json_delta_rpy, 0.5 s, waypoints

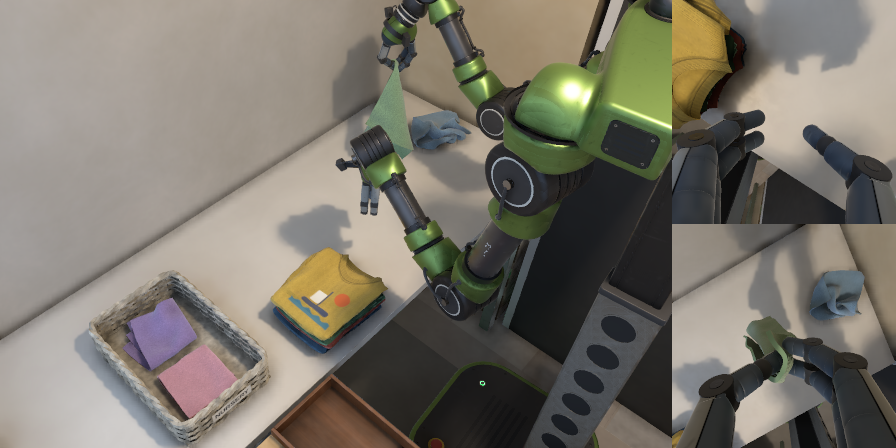R 654 -244 1157, 14 -17 -98, -47 -88 9, 0, tips 0 -5 141, 12 7 144, -12 7 144. L 490 65 994, 0 0 -100, 52 -86 1, 37, tips 0 27 146, 12 -27 147, -12 -27 147. Base. Camera -140 978 2050, 44 -54 -72, -77 -64 1

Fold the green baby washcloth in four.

{"right": {"position": {"x": -63.8, "y": 45.6, "z": 8.4}, "rotation": {"roll": 10.4, "pitch": 2.7, "yaw": -8.8}, "thumb": {"thumb_x": 0.0, "thumb_y": 21.3, "thumb_z": -13.1}, "index": {"index_x": 0.0, "index_y": -18.9, "index_z": -10.0}, "middle": {"middle_x": 0.0, "middle_y": -16.3, "middle_z": -8.3}}, "left": {"position": {"x": 0.1, "y": 0.0, "z": -0.1}, "rotation": {"roll": 0.0, "pitch": 0.0, "yaw": -0.1}, "grip": 0.30, "thumb": {"thumb_x": 0.0, "thumb_y": -0.4, "thumb_z": 0.0}, "index": {"index_x": 0.0, "index_y": 0.3, "index_z": -0.1}, "middle": {"middle_x": 0.0, "middle_y": 0.3, "middle_z": -0.1}}, "base": {"forward": 0.0, "left": -0.1, "turn_left": 0.0}}
